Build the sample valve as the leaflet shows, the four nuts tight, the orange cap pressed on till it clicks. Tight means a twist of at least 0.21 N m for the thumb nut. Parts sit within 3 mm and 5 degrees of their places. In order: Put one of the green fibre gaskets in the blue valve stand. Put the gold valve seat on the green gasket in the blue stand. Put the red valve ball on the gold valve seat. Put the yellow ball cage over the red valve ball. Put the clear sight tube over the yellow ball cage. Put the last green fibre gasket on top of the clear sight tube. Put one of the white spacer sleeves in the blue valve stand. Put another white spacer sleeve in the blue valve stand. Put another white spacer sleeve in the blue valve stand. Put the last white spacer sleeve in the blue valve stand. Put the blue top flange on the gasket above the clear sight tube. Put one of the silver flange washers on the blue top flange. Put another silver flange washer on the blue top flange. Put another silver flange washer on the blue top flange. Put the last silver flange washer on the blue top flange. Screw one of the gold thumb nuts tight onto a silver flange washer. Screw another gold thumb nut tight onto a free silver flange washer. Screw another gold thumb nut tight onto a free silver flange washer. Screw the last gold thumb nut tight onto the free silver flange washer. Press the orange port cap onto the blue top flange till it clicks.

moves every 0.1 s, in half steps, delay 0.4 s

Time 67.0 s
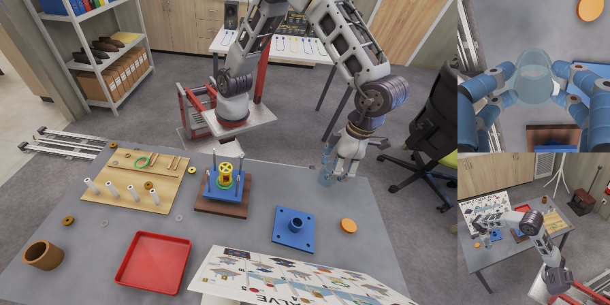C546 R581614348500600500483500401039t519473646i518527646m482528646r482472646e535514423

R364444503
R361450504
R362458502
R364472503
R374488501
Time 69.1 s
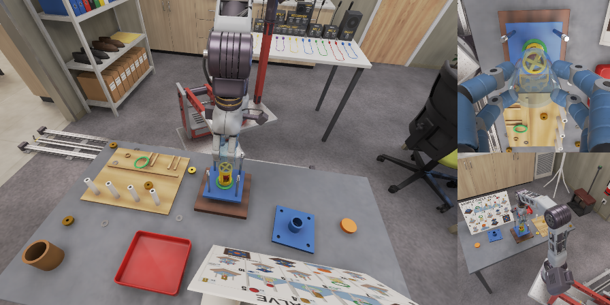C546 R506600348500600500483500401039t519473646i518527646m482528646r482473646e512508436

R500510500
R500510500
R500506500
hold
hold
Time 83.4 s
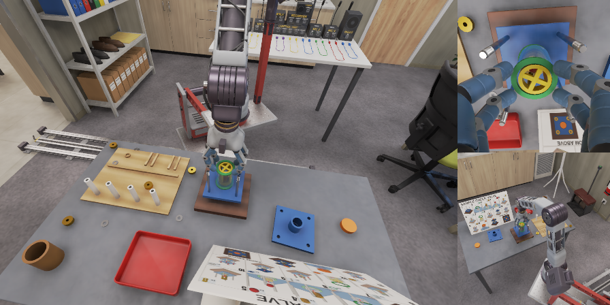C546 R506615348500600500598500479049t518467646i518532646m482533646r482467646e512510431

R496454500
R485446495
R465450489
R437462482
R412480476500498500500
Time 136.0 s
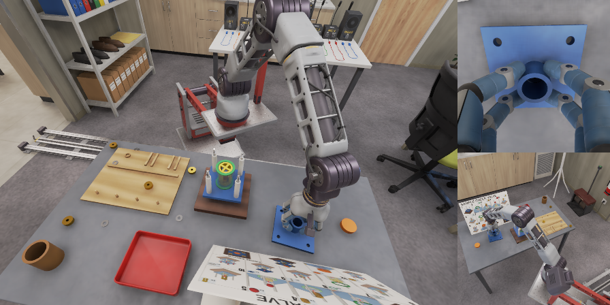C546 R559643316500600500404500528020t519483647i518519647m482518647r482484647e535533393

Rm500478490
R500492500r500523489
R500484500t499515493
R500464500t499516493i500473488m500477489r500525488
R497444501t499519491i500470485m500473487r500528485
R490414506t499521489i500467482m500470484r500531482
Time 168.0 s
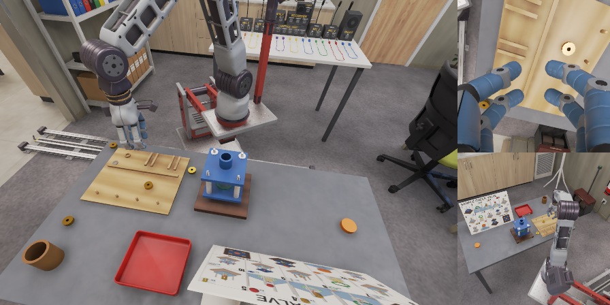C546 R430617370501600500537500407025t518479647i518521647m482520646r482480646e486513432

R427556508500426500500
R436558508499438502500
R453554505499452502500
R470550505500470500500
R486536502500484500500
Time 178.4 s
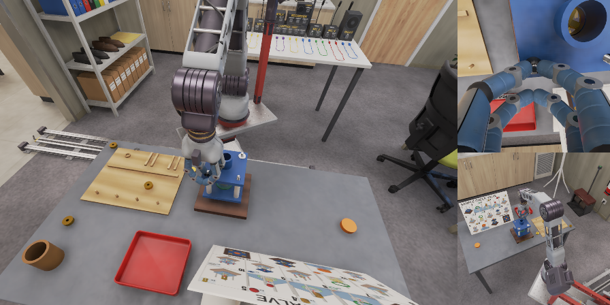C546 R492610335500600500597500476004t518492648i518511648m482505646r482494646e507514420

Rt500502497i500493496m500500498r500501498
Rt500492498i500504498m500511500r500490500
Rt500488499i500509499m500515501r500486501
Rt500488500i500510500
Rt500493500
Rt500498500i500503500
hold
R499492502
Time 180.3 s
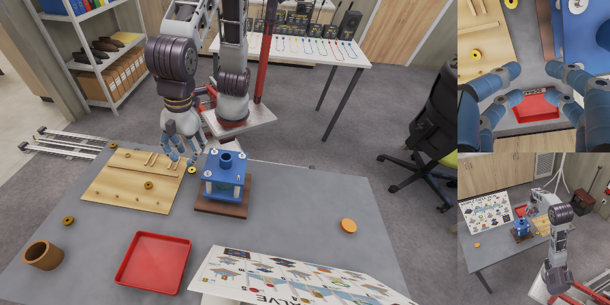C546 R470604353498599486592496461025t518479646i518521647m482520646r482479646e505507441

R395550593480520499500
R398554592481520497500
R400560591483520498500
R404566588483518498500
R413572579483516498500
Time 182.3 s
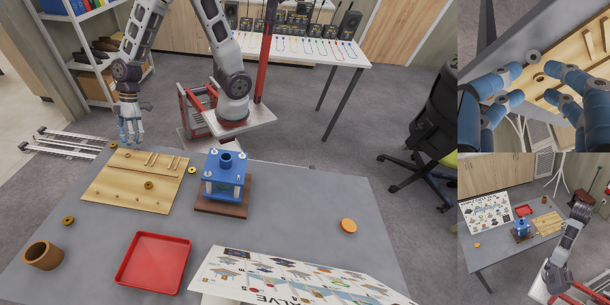C546 R415642396492590456572475435021t518481646i518518646m482518646r482482646e475514446

R500510496
R499506497
hold
hold
hold
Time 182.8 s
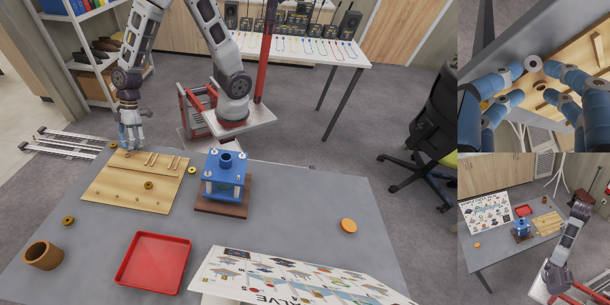C546 R415647394492590457572475435022t518481647i518519647m482519647r482481647e471516444

Rt500504500i500496500m500497500r500504500
Rt500505500i500495500m500495500r500505500
Rt500505500i500495500r500505500
Rt500505500i500495500m500495500r500506500
Rt500505500i500495500m500495500r500505500
Rt500505500i500495500m500495500r500506500
Rt500505500i500495500m500495500r500506500
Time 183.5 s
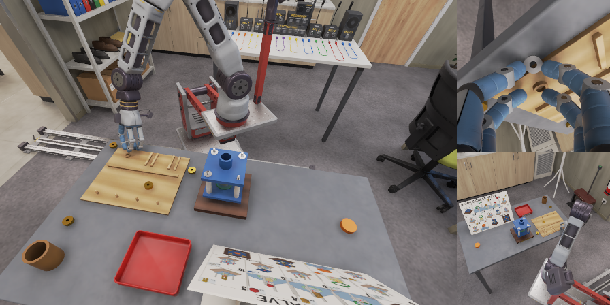C546 R414647394492590457572475435013t518486647i518515647m482515647r482485647e471516444

Rt500505500i500495500m500495500r500506500
Rt500500499i500499500m500495500r500505500
Rt500503498i500496498m500498499r500503498
Rt500507497i500491496m500494497r500507496
Rt500510496i500486494m500489494r500511494
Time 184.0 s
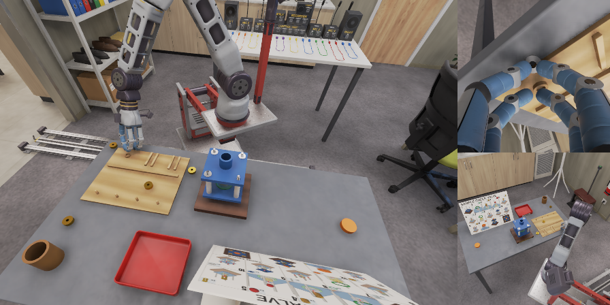C546 R414647394492590457572475435004t518491648i518511648m482508647r482493647e471516444

Rt500512495i500484493m500488494r500513494
Rr500512494
hold
hold
R502498501
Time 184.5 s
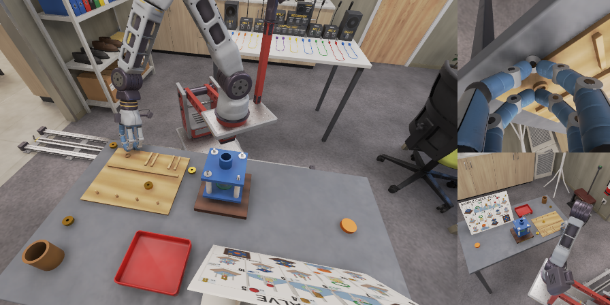C546 R414647394492590457572475435004t518491647i518511647m482507646r482495646e471516444

R501494503
R501492503
R501490503
R503474499
R507454495502498501500
R522430482504496500500
R540418469506496501500
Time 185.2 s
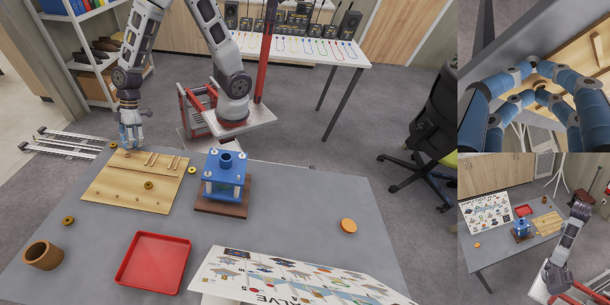C546 R415645395492590457572475435004t518491647i518511648m482507646r482495646e472515444

R561412455508494502500
R576414442511490501500
R587420434513488500500
R591428430513488500500
R597436428513488500500
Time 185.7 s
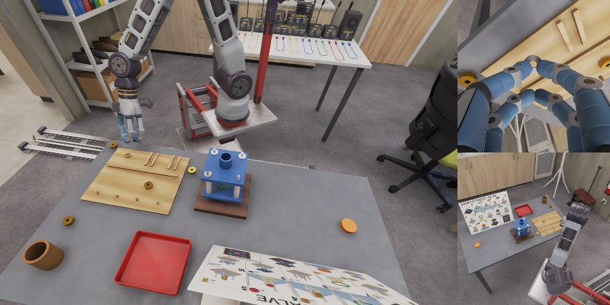C546 R425627388492592461575480437004t518491647i518511648m482507646r482495646e488509448

R599442424513488500500
R601448423513488500500
R602454422513488500500
R605458421514486498500
R607462422514486498500
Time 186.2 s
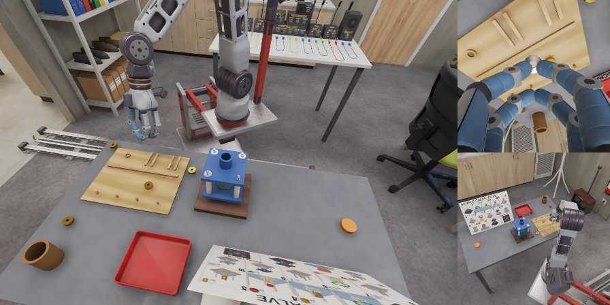C546 R449610371494596472581488443004t518491647i518511648m482507646r482495646e505506452

R608466420514486498500
R608472420514486498500
R609478418513486496500
R608482420513486496500
R608492420513486496500
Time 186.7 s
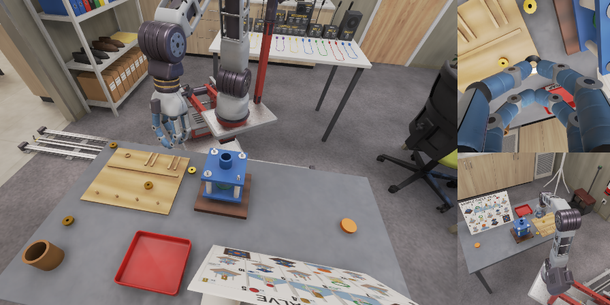C546 R473600355495598483587495451004t518491647i518511648m482507646r482495646e508506447

R601500423513486496500
R590512433511488496500
R572522447509490496500
R549532464506494496500
R529534479
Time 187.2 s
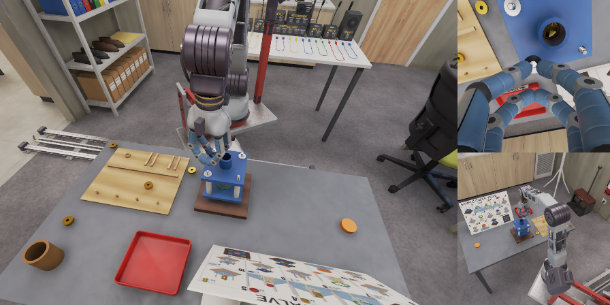C546 R501597336498600495592499461004t518491647i518511648m482507646r482495646e511510429

R512522490500498500500
hold
hold
hold
hold
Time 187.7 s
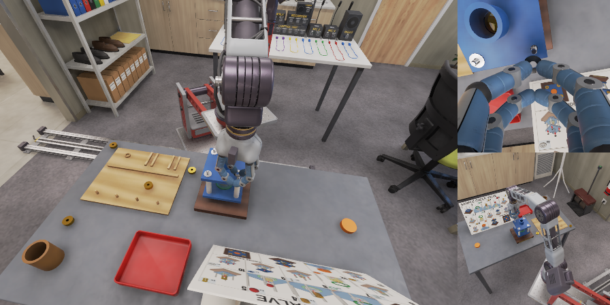C546 R513603328500600500594500466004t518491647i518511648m482507646r482495646e514515418

R501502503
R504504506
R504504509
R504504509
R503506508
R503506508
R502506505
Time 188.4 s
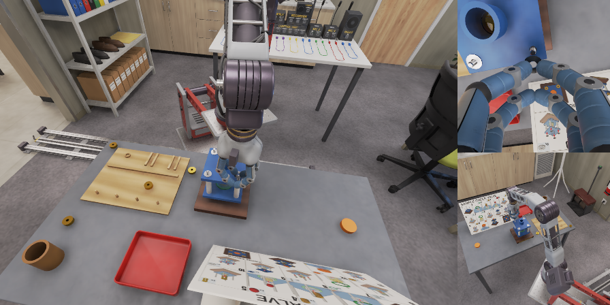C546 R513604329500600500594500466004t518491647i518511648m482507646r482495646e514514419

R501508503
R500510500
R500510500
R500510500
R500512500
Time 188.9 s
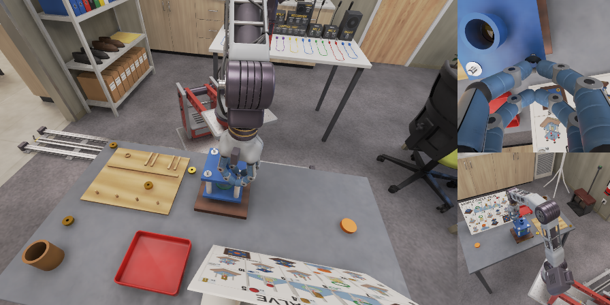C546 R513605331500600500594500466004t518491647i518511648m482507646r482495646e514514419

R500512500
R500510500
R500510500
R500512500
R500512500
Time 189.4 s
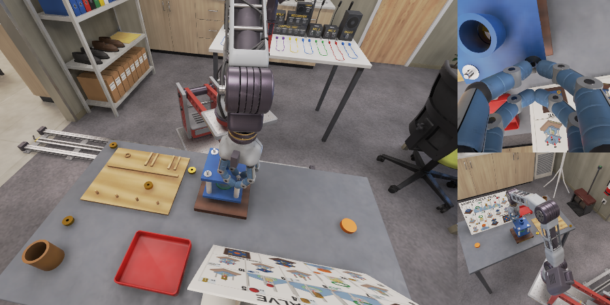C546 R513608331500600500594500466004t518491647i518511648m482507646r482495646e514514419

R502514501
R502512501
hold
hold
R500500500
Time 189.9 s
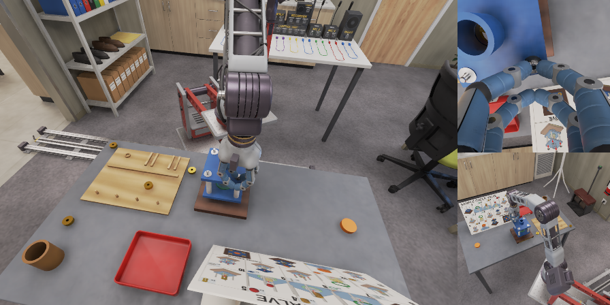C546 R513610331500600500594500466004t518491647i518511648m482507646r482495646e514515418

hold
hold
hold
R500500500
hold
hold
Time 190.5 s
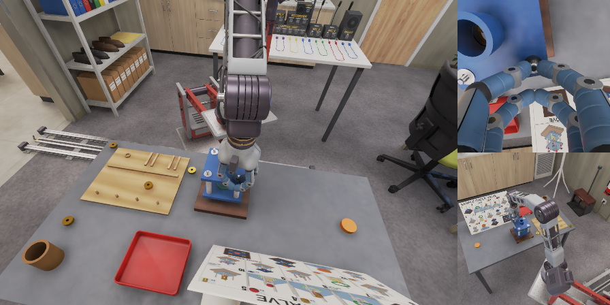C546 R513611331500600500594500466004t518491647i518511648m482507646r482495646e514515418

hold
Rt500511495
Rt500508496i500487494m500492496r500508496
Rt500496498i500500497m500505499r500494499
Rt500484500i500513499m500517501r500481501
Rt500481500i500517499m500521501r500477501
Rt500484501i500517501
Rt500493500i500509500
hold
Rr500499500
R500488500
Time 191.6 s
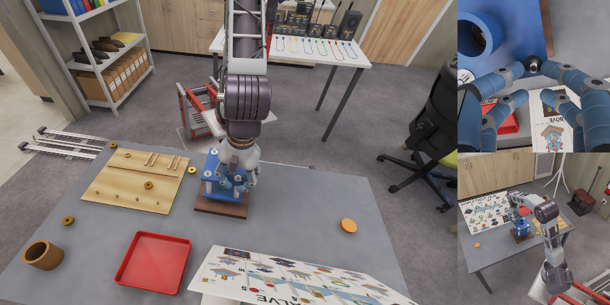C546 R513611331500600500594500466035t518473647i518525647m482525646r482475647e514515418

R502468501
R497446501
R487434503
R467438508
R446456513
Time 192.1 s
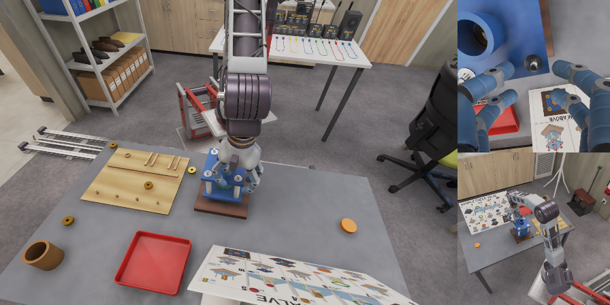C546 R513607331500600500594500466041t518472647i518528646m482528646r482472647e514514419

R423484519
R402508525
R386532530
R379550531
R382562530
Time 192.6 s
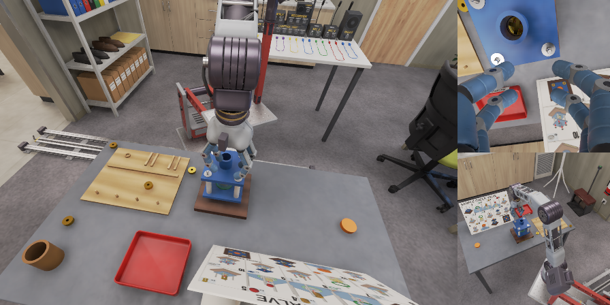C546 R501596334500600500594500466041t518472647i518528646m482528646r482472647e511512424

R385568529
R389574529
R392578528
R396580528
R400582526
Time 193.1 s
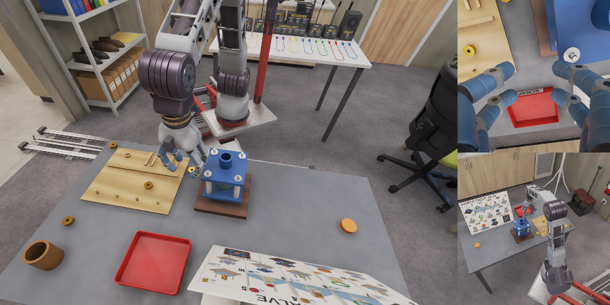C546 R474608339500600500594500466041t518472647i518528646m482528646r482472647e501513423

R411578525
R427572521
R445558515
R464548509500500500500
R479530505
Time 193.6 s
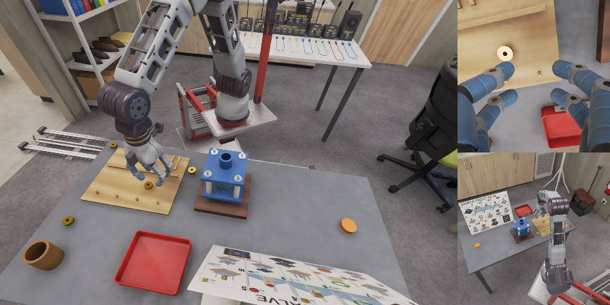C546 R446630346500600500594500466041t518472647i518528646m482528646r482472647e488519416

hold
R500502500
hold
hold
R501510498
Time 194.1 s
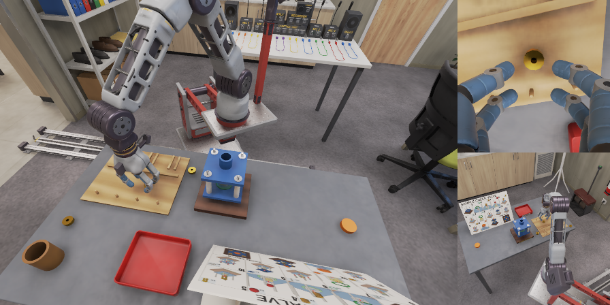C546 R439639347500600500594500466041t518472647i518528646m482528646r482472647e481524412

R502520496
R502528496
R501528498
R500528500
R500522500
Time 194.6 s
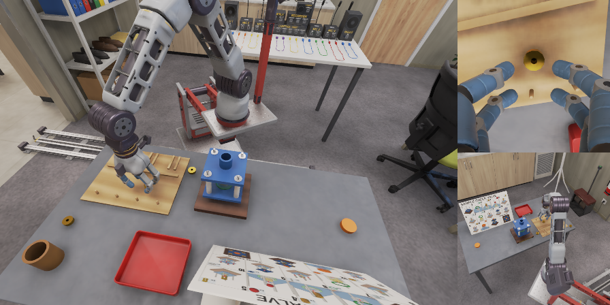C546 R440641347500600500594500466041t518472647i518528646m482528646r482472647e481524411

R500516500
R500512500
hold
hold
hold
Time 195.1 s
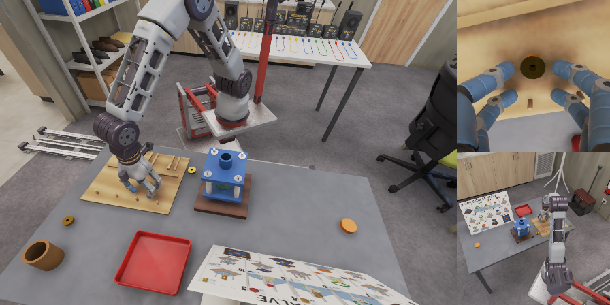C546 R440647347500600500594500466041t518472647i518528646m482528646r482472647e479526409

Rt500502500i500499500m500498500r500502500
Rt500505500i500495500m500495500r500505500
Rt500509500i500492500m500492500r500508500
Rt500510500i500489500m500490500r500511500
Rt500511500i500488500m500488500r500512500
Rt500502499i500497499m500497499r500503499
Rt500507496i500489495m500492496r500508496
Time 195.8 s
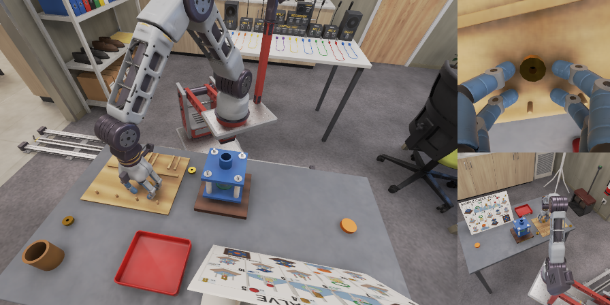C546 R440647347500600500594500466035t518475647i518526646m482525646r482475647e479527408

Rt500513493i500480491m500486492r500514492
Rt500516493i500478490m500483492r500517492
Rt500517494i500477491m500486494r500513494
Rm500492497r500508497
Rm500492497
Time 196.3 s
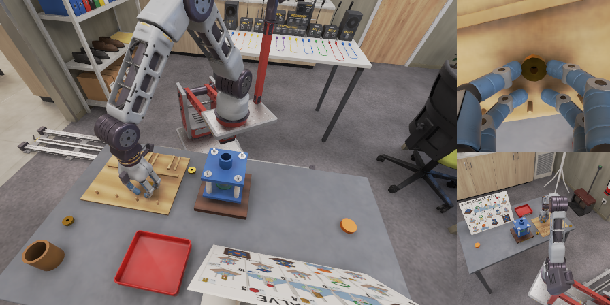C546 R440647347500600500594500466023t518481646i518520646m482514644r482487644e479527408

hold
hold
R500494500
R500486500
R501466498
R505446498500498500500
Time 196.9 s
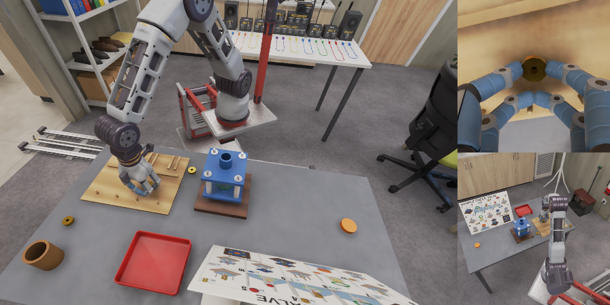C546 R440647347500600500594500466022t518482646i518520646m482506641r482494642e479527408

R521418493500492500500
R544400489500482500500
R572394482502472501500
R592400477502464501500
R608410472500456500500
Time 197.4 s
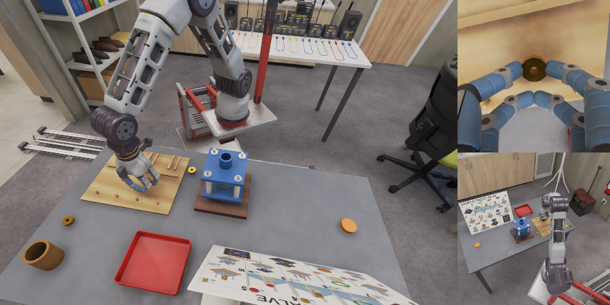C546 R441637346500600500595500468022t518482646i518520646m482506641r482494642e483523412

R618420470501452498500
R625430469501450498500
R628438468501448498500
R632446468501448498500
R633456466501448498500
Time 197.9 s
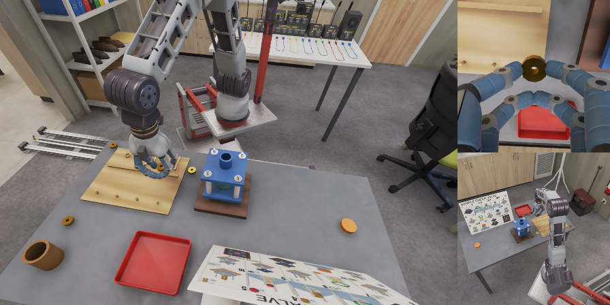C546 R465613341499600500600501500022t518482646i518520646m482506641r482494642e498514421

R635466467501446498500
R631476467499448497500
R617492472501454498500
R595508476500462500500
R565526486501474498500
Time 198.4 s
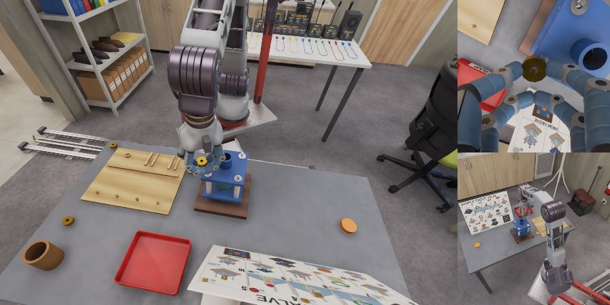C546 R498600334499600500589501545021t518482646i518520646m482506641r482494642e509512423

R538532492499484497500
R515524496
hold
hold
hold
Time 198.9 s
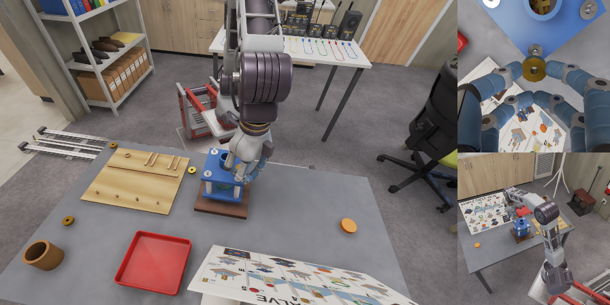C546 R520603330500600500572500569021t518482646i518520646m482506641r482494642e516514419

R497502501
R494504504
R493504505
R492504507
R492504507
R492504507
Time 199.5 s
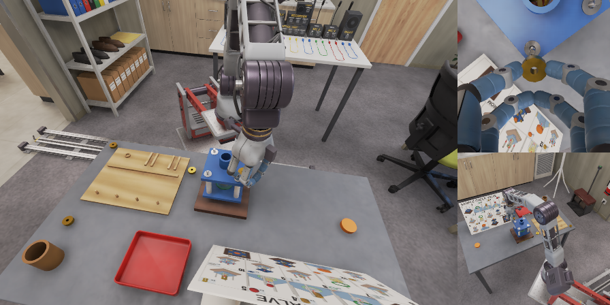C546 R520604330500600500572500569021t518482646i518520646m482506641r482494642e516514419

R496506504
R497508501
R500510500
R500512500
R500512500
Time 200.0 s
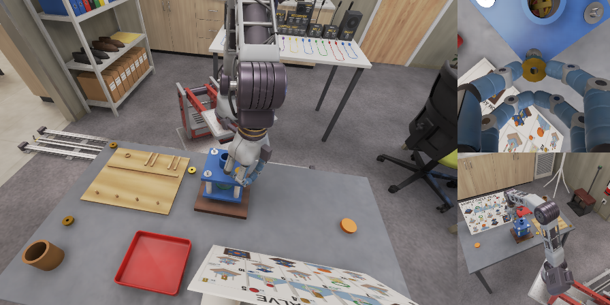C546 R518606332500600500572500569021t518482646i518520646m482506641r482494642e515514420

R500512500
R499512502
R500512500
R500510500
hold
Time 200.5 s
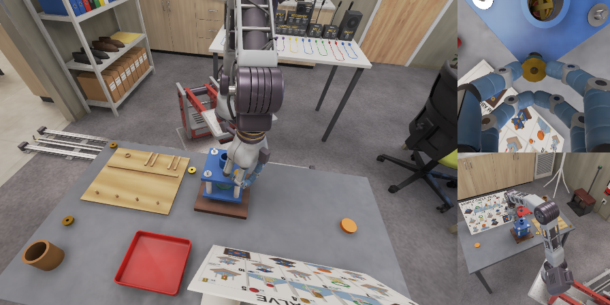C546 R518608332500600500572500569021t518482646i518520646m482506641r482494642e515514419

R500500500
hold
hold
hold
hold
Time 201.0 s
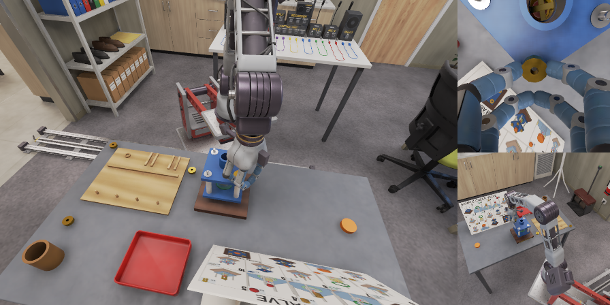C546 R518610332500600500572500569021t518482646i518520646m482506641r482494642e515514419

hold
Rt500509497i500486495m500495498r500505498
Rt500502500i500497500m500499500r500501500
Rt500499500i500501500m500501500r500499500
hold
Rt500499500m500501500r500499500
Rt500499500i500501500m500501500r500499500
R504500502
R510502507
R512504517
R506502537t500501499i500499500
R492502538t500505498i500498500
R465502503t500509498
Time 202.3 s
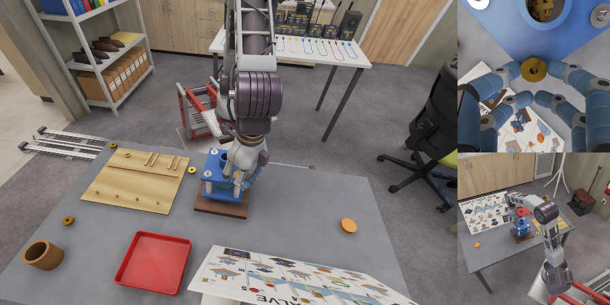C546 R518610332500600500572500569028t518478647i518522646m482508642r482492642e515514419

R460504464t500511498i500498500
R487502460t500505499
R519500467t500501500
R523500454t500498501i500495499
R522502457i500491498
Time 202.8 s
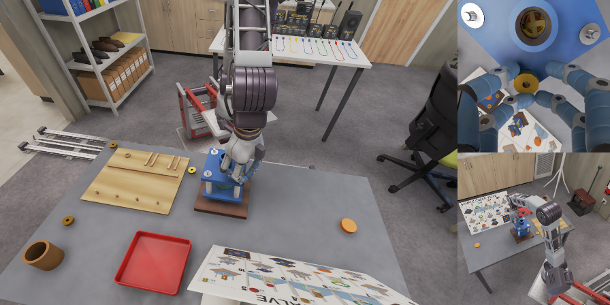C546 R514610334500600500572500569024t518480646i518521646m482509642r482493642e514513421

R537500498t500499500i500487497
R542498537i500486497
R512498542i500495499m500503501r500496501
R480500535t500499500i500502500m500508503r500491503
R475502546i500504501r500492503
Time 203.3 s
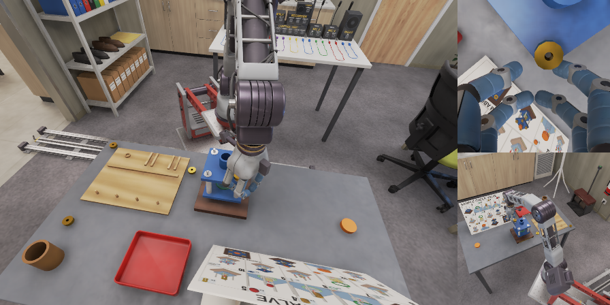C546 R520610327500600500572500569025t518480647i518522647m482508642r482492642e516516414

R477502542t502506499
R462502503t501511498
R459500466t501512497
R487502460t500505499
R520500465t500499500i500501500m500502501r500498501
